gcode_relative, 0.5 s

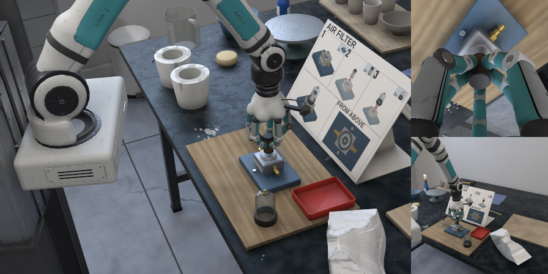R 515 161 923, 0 0 -100, -100 -10 0, 21, tips 0 -18 146, 17 -6 146, 11 15 146, -11 16 146, -18 -5 146. Camera 385 -1021 1825, -2 80 -59, 100 -3 -8

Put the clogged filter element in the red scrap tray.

G91 G1 X12.5 Y-15.0 Z24.9 A0.2 B-0.4 C-2.7 S6.4
